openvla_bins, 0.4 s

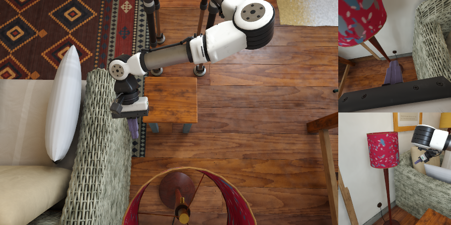R -112 71 749, 9 90 43, -100 8 5, 0. Camera 1656, -1 -25 -97

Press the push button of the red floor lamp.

162 161 143 70 131 123 1
